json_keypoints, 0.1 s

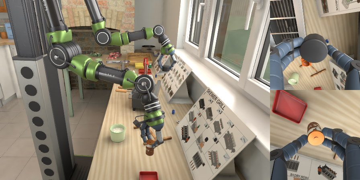R 490 -338 885, -6 8 -100, -61 79 10, 25, tips 0 -21 145, 12 21 146, -12 21 146. L 591 265 1026, 0 0 -100, 96 -29 1, 41, tips 0 29 145, 12 -29 146, -12 -30 146. Base. Camera 466 -954 1371, -6 92 -39, 100 7 1
{"right": {"points": [497.4, -347.2, 1004.4, 504.0, -355.6, 882.8, 476.7, -320.3, 887.1], "thumb": [0.0, -21.0, 144.6], "index": [11.5, 21.4, 146.3], "middle": [-11.5, 20.5, 146.1]}, "left": {"points": [590.7, 264.9, 1145.7, 620.6, 255.7, 1025.9, 562.0, 273.5, 1025.6], "thumb": [0.0, 28.7, 144.6], "index": [11.5, -29.2, 146.3], "middle": [-11.5, -30.2, 146.2]}, "base": [0.0, 0.0, 0.000]}

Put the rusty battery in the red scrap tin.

{"right": {"points": [492.9, -415.5, 988.7, 494.6, -419.5, 867.8, 479.4, -393.4, 870.5], "thumb": [0.0, -12.0, 141.8], "index": [11.5, 12.7, 143.5], "middle": [-11.5, 14.3, 144.2]}, "left": {"points": [590.8, 264.8, 1145.8, 613.7, 257.6, 1025.9, 568.9, 271.3, 1025.6], "thumb": [0.0, 4.5, 136.6], "index": [11.5, -6.9, 139.5], "middle": [-11.5, -6.6, 138.4]}, "base": [0.0, 0.2, 0.000]}
